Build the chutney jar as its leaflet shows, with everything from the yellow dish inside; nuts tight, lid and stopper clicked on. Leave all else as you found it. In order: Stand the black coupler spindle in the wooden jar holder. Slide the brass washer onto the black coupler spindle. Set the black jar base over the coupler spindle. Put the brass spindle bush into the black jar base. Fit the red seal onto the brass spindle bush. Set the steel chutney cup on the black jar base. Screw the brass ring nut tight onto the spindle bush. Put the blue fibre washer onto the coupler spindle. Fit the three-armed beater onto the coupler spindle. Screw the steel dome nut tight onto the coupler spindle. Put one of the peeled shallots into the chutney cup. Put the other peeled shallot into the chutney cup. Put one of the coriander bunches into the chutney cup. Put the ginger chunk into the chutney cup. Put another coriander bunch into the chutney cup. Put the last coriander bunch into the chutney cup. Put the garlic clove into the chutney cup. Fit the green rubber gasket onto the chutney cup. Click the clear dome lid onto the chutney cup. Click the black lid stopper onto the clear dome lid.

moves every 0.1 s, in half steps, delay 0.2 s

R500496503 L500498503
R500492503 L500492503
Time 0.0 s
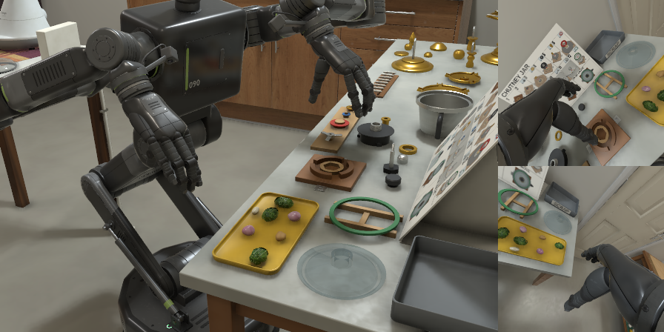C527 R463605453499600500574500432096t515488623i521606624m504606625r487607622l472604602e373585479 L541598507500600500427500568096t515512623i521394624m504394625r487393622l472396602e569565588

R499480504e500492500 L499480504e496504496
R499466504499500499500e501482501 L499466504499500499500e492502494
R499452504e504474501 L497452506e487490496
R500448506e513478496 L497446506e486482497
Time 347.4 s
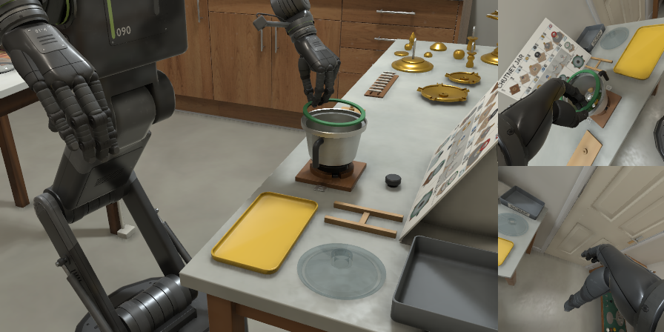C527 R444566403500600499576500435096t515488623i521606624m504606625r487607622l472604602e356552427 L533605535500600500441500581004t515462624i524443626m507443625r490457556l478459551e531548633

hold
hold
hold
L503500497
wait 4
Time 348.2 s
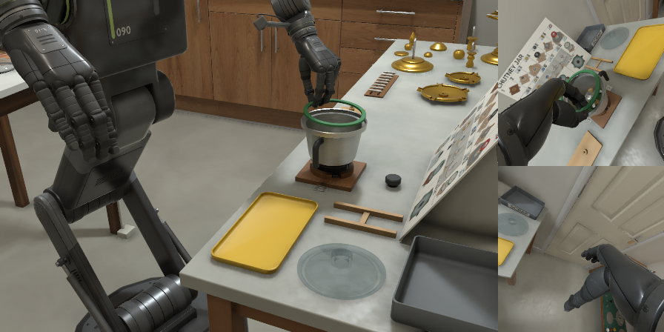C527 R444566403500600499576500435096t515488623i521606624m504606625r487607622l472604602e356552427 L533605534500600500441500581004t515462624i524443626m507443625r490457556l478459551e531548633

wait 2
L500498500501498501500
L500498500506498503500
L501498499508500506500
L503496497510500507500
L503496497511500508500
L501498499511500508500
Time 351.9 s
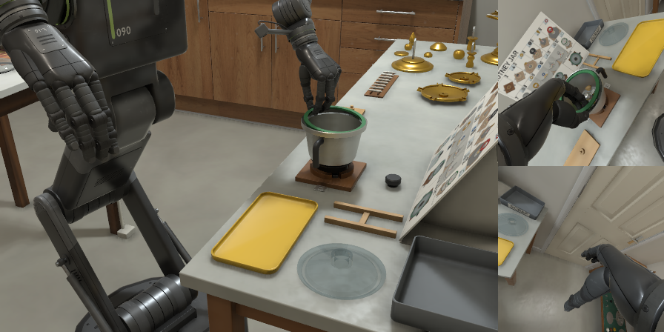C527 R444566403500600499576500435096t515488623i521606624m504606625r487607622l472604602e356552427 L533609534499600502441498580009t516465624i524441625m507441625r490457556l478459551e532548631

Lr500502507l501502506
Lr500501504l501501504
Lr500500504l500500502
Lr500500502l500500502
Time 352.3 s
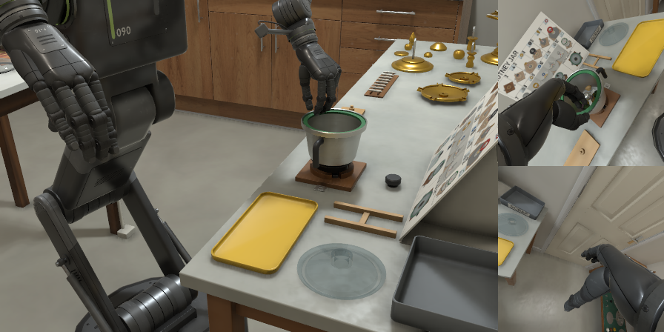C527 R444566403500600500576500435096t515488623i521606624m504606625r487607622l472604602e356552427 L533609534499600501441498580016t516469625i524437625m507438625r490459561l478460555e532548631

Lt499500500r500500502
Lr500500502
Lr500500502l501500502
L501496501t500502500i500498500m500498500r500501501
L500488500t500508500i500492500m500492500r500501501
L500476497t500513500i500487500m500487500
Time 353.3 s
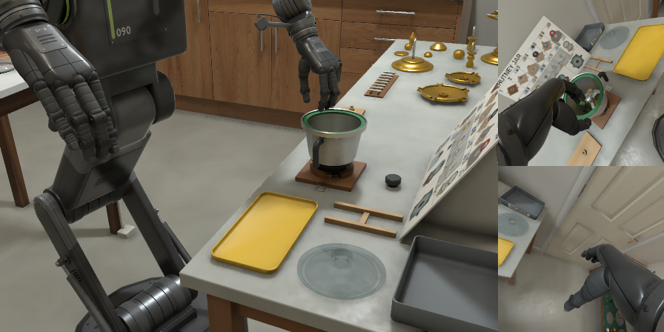C527 R444566403500600499576500435096t515488623i521606624m504606625r487607622l472604602e356552427 L533603530499600501441498581052t515486625i524419626m507419625r490460566l479461560e535549627

L501506385
L501512385
L501514385499502499500e524522377
L501516388e514518384
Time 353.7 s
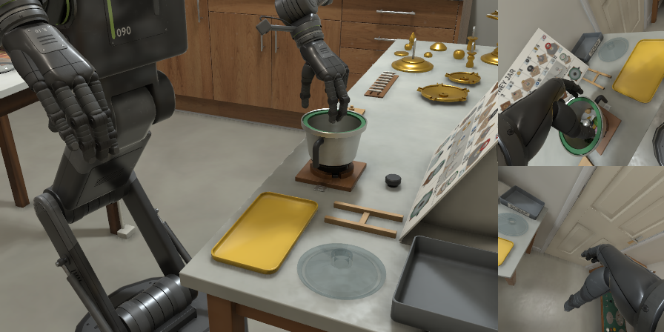C527 R444566403499600499576500435096t515488623i521606624m504606625r487607622l472604602e356552427 L534603508498600502441497581080t515501625i524406626m507406625r490460566l479461560e544555604

L501520388e506518387
L501522391e497520393
L501524391497502497500e490520394
L501524391e483518398
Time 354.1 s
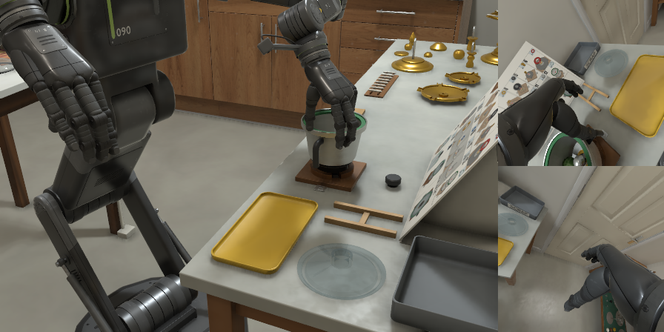C527 R444566403499600500576500435096t515488623i521606624m504606625r487607622l472604602e356552427 L534607485499600502442498582080t515501625i524406626m507405625r490460566l479461560e545558580

L503528393e476516397
L503526393
L503530393
L503530395
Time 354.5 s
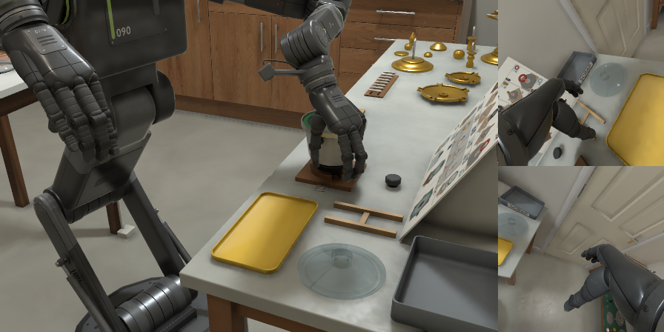C527 R444566403499600500576500435096t515488623i521606624m504606625r487607622l472604602e356552427 L535613462499600502443498582080t515501625i524406626m507405625r490460566l479461560e541561559

L503534398496502499500
L501534405
L501534425
L503528446
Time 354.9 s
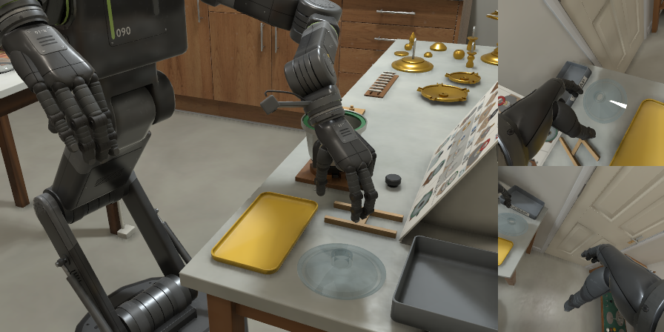C527 R444566403499600500576500435096t515488623i521606624m504606625r487607622l472604602e356552427 L535619443499600501444499583080t515501625i524406626m507405625r490460566l479461560e534564544

L504524473
L504520490
L503512500499500499500
hold
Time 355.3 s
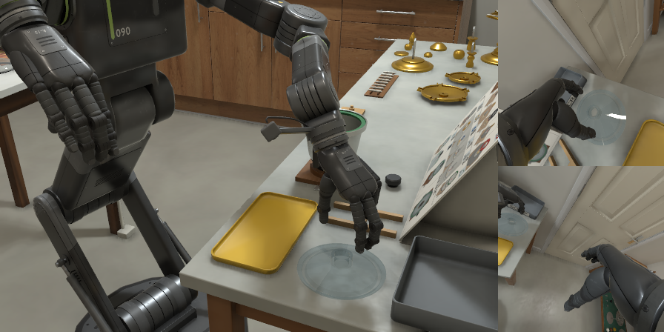C527 R444566403500600500576500435096t515488623i521606624m504606625r487607622l472604602e356552427 L535625433500600500444499583080t515501625i524406626m507405625r490460566l479461560e525566533

hold
hold
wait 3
L500496506
hold
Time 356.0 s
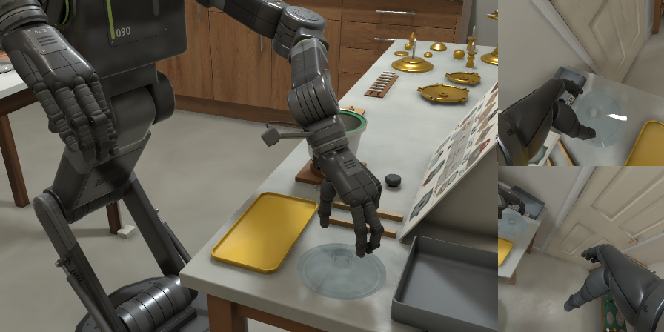C527 R444566403500600500576500435096t515488623i521606624m504606625r487607622l472604602e356552427 L535626433500600500444500583080t515501625i524406626m507405625r490460566l479461560e524567532

hold
hold
L497498503
hold
hold
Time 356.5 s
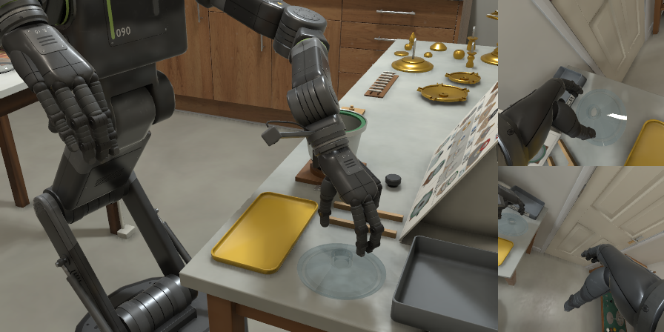C527 R444566403500600500576500435096t515488623i521606624m504606625r487607622l472604602e356552427 L535626433500600500444500583080t515501625i524406626m507405625r490460566l479461560e524567533

hold
L500506503t500497500i500504500m499505500
L499514501
L497526500t500497500i500504500m500505500e489506492
L499532499t500497500i500504500m500505500e487508490
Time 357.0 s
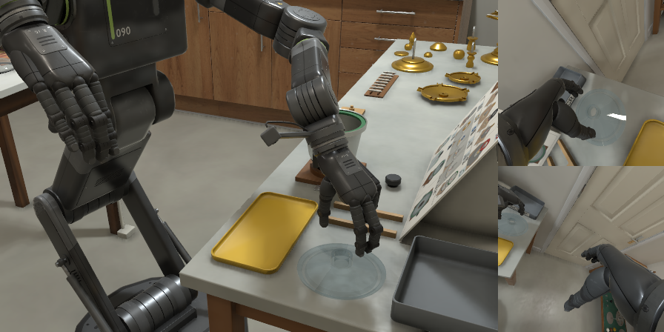C527 R444566403500600500576500435096t515488623i521606624m504606625r487607622l472604602e356552427 L535626433500600500444500583079t515501625i524407626m507406625r490460566l479461560e524567533

L500534500t500497500i500504500m500505500
L499532501i500504500m500505500
L499520501t500497500i500504500m500505500
L499512504t500497500i500504500m500505500
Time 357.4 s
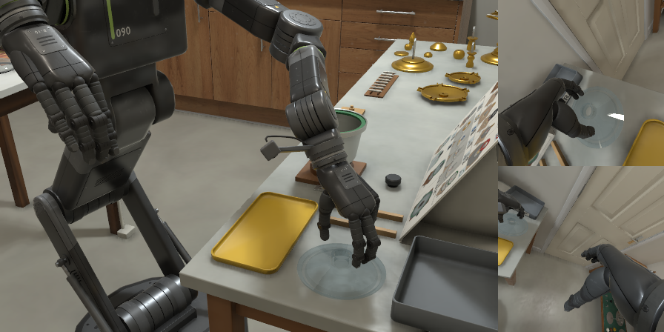C527 R444566403499600500576500435096t515488623i521606624m504606625r487607622l472604602e356552427 L535634433500600500444500583068t515496625i524413626m506414625r490460566l479461560e521570531

Li500505500m500505500
L500500503t500497500i500505500m500505500
Lt500497500i500505500m500505500
Lt500497500i500505500m500505500
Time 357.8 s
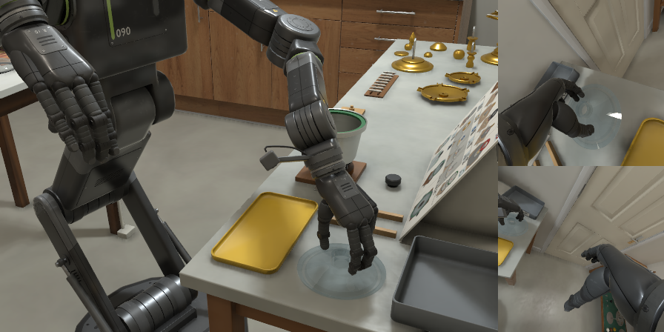C527 R444566403500600500576500435096t515488623i521606624m504606625r487607622l472604602e356552427 L534636433500600500444500583059t515493625i524418626m506420626r490460566l479461560e521571531

Lt500497500i500505500m500505500
Lt500496500i500505500m500505500
Lt500496500i500506500m500506500
Lt500496500i500506500m500505500
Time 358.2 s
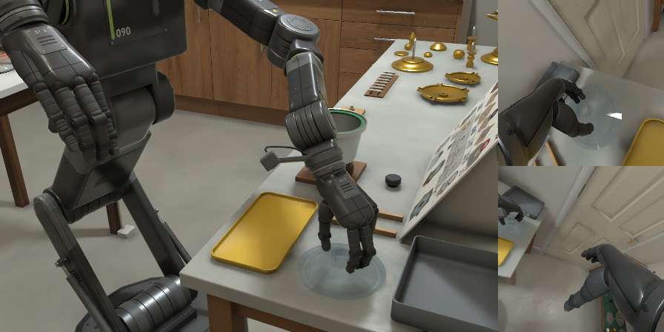C527 R444566403500600500576500435096t515488623i521606624m504606625r487607622l472604602e356552427 L534636433500600500444500583050t515490625i524425626m506426626r490460566l479461560e520571531

Lt500495500i500506500m500506500
Lt500494500i500506500m500506500
Lt500494500i500506500m500506500
Lt500494500i500506500m500500499
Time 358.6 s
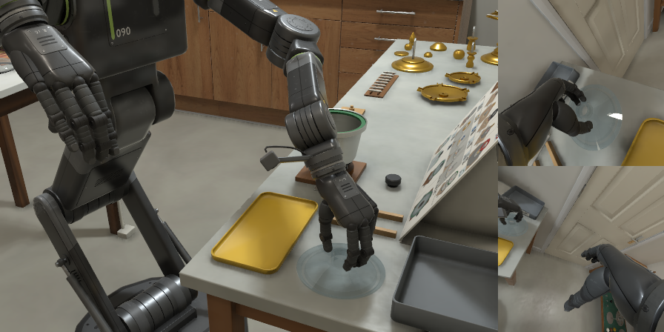C527 R444566403500600500576500435096t515488623i521606624m504606625r487607622l472604602e356552427 L534636432500600500444500583038t515485625i524432626m506432626r490460566l479461560e520571531

Lt500499500i500506500
Lt500494499i499503499m500504499
Lt501487497i499506497m500508498r500500498l500500498
Lt501485497r500500497
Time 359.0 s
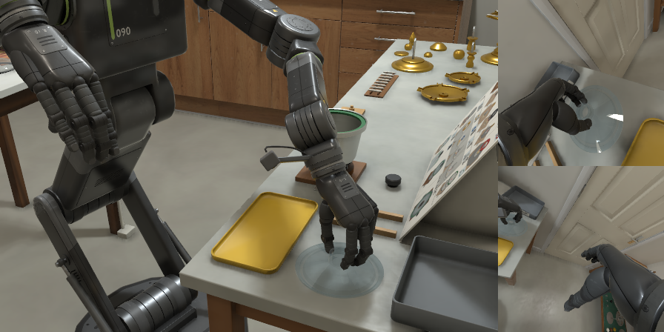C527 R444566403500600500576500435096t515488623i521606624m504606625r487607622l472604602e356552427 L534636432500600500444500583032t515482625i524436626m506434625r490460566l479461560e520571531

Lt501484497i499506498m500507498l501500497
L500490503t501484497i499507498r500500497
L500474503r500500497l501499498
L500448506m499508497l500500498
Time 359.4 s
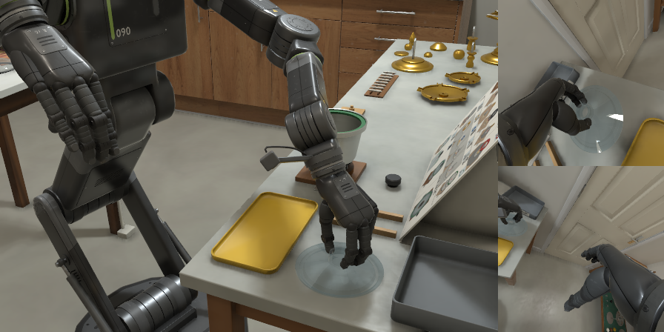C527 R444566403500600500576500435096t515488623i521606624m504606625r487607622l472604602e356552427 L534636433500600500444500583029t515480624i524436625m506436625r490460563l479461557e521571531

L501420513r500500497l500500498
L503406531
L506410557t501484497r500499497l500499498e555460552
L508422582t501482496i498508498m500509496l500499498e562462574
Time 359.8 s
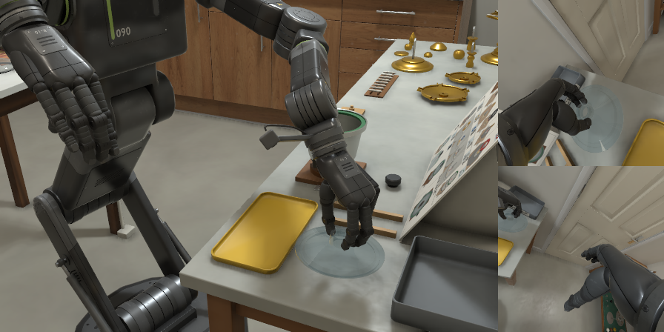C527 R444566403500600500576500435096t515488623i521606624m504606625r487607622l472604602e356552427 L535623435500600500444500583029t515480624i524436625m506436625r490460560l479460554e526566535

L511430596t501479496i498509498m500510496r500499498l500499498
L511440602t502478495i498510497m500511496l500499498
L508446605r499499499
L508452607r499499499l500499499
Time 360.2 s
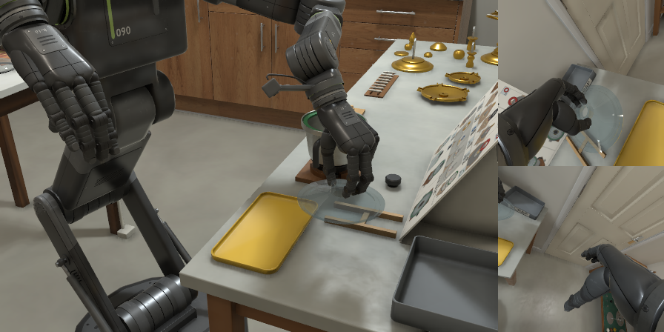C527 R444566403500600500576500435096t515488623i521606624m504606625r487607622l472604602e356552427 L537608453501600499444501583029t515480625i523437626m506436625r490459557l479459552e539559552

L510456609
L513458612e527474603
L511462610e520472602
L511466613
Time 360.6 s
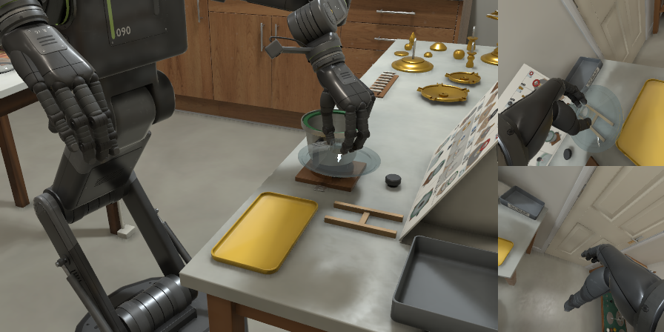C527 R444566403500600500576500435096t515488623i521606624m504606625r487607622l472604602e356552427 L539599474501600499444501583029t515480625i523437625m506436625r490458556l478458551e545556572

L510468615
L511472616
L513476617
L511484613
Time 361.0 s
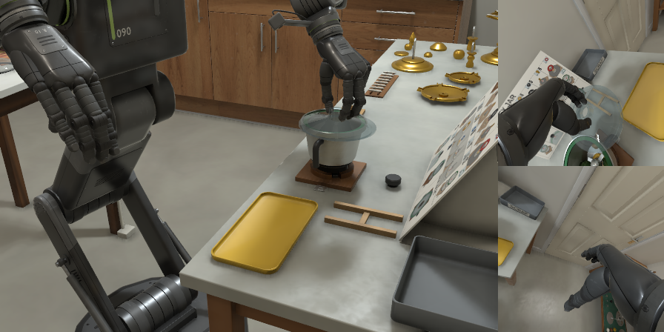C527 R444566403500600500576500435096t515488623i521606624m504606625r487607622l472604602e356552427 L541593496501600499444501583029t515480625i523437625m506436625r490458556l478458551e546552594

L510494606
L508506588t501479495m500511495r500499499
L507518561
L504524533
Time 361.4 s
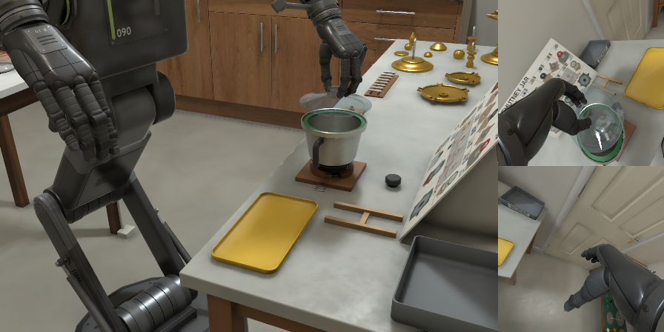C527 R444566403500600500576500435096t515488623i521606624m504606625r487607622l472604602e356552427 L543592517501600500444501583029t515480624i523437625m506436625r490458556l478458551e540549616

L501526513
L501518501t500485497i500506498m499508497
hold
hold
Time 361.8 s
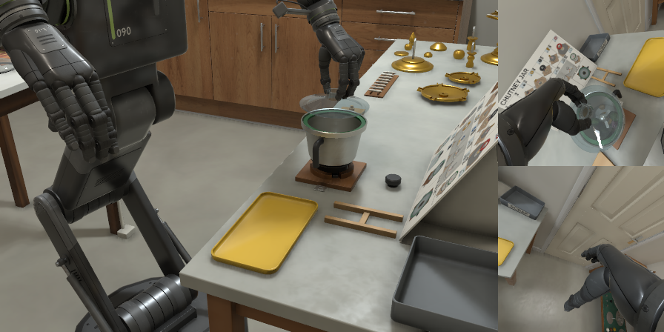C527 R444566403500600500576500435096t515488623i521606624m504606625r487607622l472604602e356552427 L543597521500600500444500583029t515480624i524437625m507436625r490457556l478458551e538549621

hold
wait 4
L500500497
hold
hold
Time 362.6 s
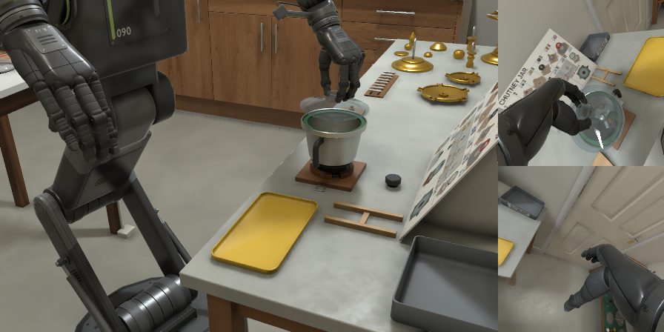C527 R444566403500600500576500435096t515488623i521606624m504606625r487607622l472604602e356552427 L543597521500600500444500583029t515480624i524437625m506436625r490457556l478458551e538550620

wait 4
L500502503501500499500
L500508503504500496500
L499514501e503498497
L499518501
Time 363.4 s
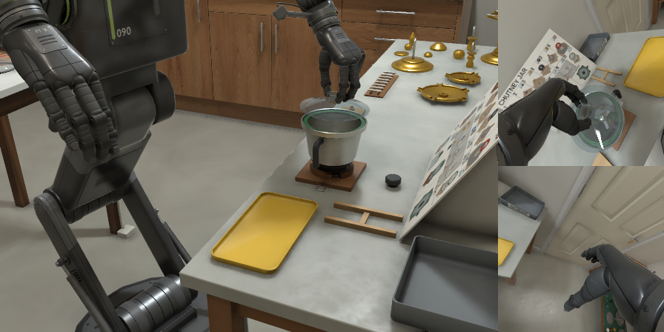C527 R444566403500600500576500435096t515488623i521606624m504606625r487607622l472604602e356552427 L543597521500600500444500583029t515480624i524437625m506436625r490457556l478458551e539550620

L501514501t501485497m500509496
L501510501
L500504500
hold
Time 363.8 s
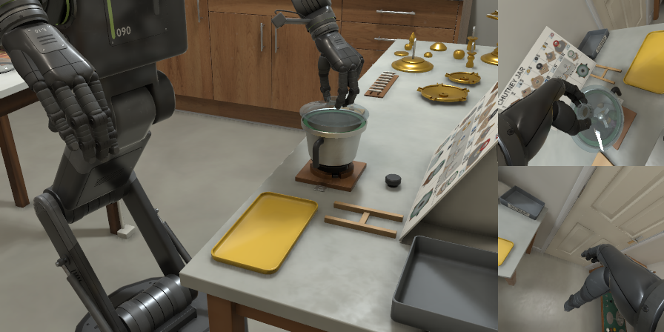C527 R444566403500600500576500435096t515488623i521606624m504606625r487607622l472604602e356552427 L543601521502600502444499583029t515480624i524437625m506436625r490457556l478458551e539550619

hold
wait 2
L501502501
L501506501
L501510501
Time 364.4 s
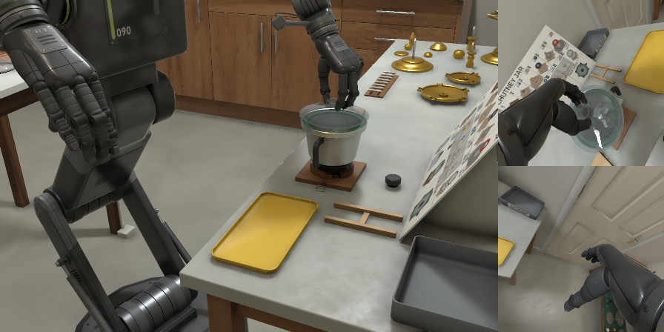C527 R444566403500600500576500435096t515488623i521606624m504606625r487607622l472604602e356552427 L543601521502600502444499583029t515481624i524437625m507436625r490457556l478458551e539550619

L500510500
L499510501t502484497i498505499
L499510501
L500510503
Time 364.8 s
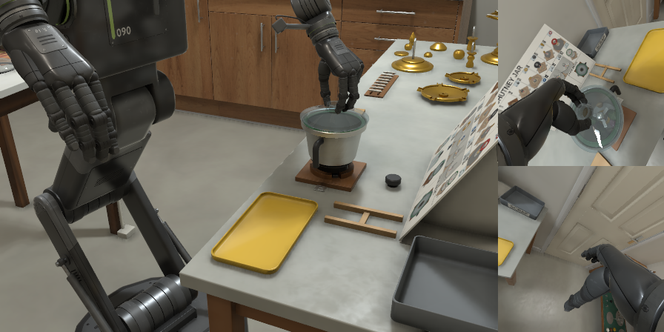C527 R444566403500600500576500435096t515488623i521606624m504606625r487607622l472604602e356552427 L543603521502600502444499583029t515481624i524437625m507436625r490457556l478458551e539551619

L500514503t502482496i499507498m499510496
L500518503t502480496m499511496
L500520503t503478495i499508497m499512495
L500522503i499508498m500511495
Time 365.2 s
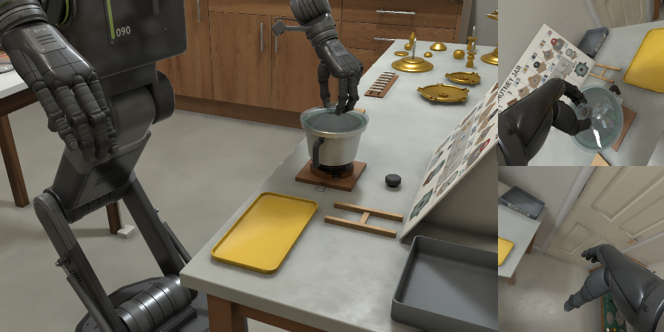C527 R444566403500600499576500435096t515488623i521606624m504606625r487607622l472604602e356552427 L543604521503600501444500583029t515481624i523437625m506437625r490457556l478458551e539551619

hold
Lt502478495i499509497m500509497
hold
hold
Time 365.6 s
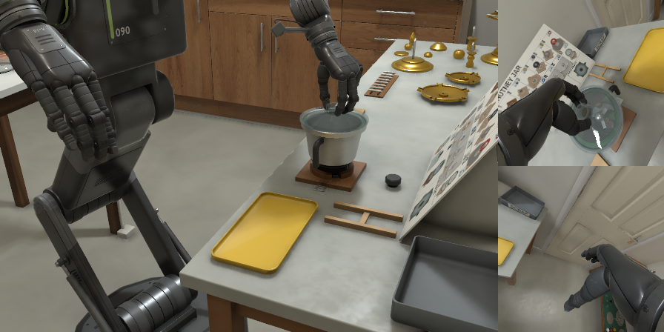C527 R444566403500600499576500435096t515488623i521606624m504606625r487607622l472604602e356552427 L543604521503600501444500583028t515481624i524438625m506437624r490457556l478458551e539552619

L500516503t501489498i499504499m500505499
L500514503t501500500i500500501m500501500
L500508503t500501500i500499500m500499500
L500502503t500501500i500498500m500498500
L501498504t500501500i500497500m500498500
L500494503t500502500i500497500m500497500
